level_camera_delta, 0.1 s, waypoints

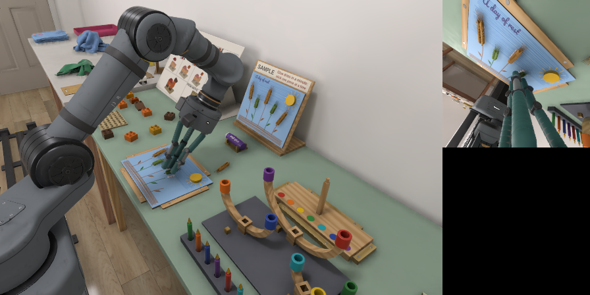R -138 498 668, -51 83 -23, 76 56 34, 16. Base. Camera 1276, 0 55 84, 100 -1 0

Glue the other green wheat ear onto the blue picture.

R501510499500501500498 B500500500
